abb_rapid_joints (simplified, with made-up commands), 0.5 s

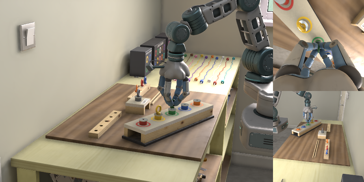R joints 64 -103 17 105 5 59 140, 433 74 120, 3 -4 -100, -25 -97 3, 9, tips 0 -13 157, 16 0 157, 0 15 157, -15 0 156. Torso joints 568. Base. Camera 112 1625 614, 27 -92 -28, -96 -29 3
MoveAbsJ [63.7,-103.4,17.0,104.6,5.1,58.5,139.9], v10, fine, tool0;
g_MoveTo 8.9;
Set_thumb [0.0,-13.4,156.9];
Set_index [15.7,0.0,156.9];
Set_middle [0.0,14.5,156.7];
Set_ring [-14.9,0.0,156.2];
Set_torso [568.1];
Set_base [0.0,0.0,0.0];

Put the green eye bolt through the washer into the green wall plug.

MoveAbsJ [63.4,-103.0,17.9,103.8,5.4,59.6,161.8], v10, fine, tool0;
g_MoveTo 0.0;
Set_thumb [1.0,-7.2,154.0];
Set_index [3.3,0.0,150.8];
Set_middle [3.0,4.5,150.7];
Set_ring [-7.8,0.0,153.2];
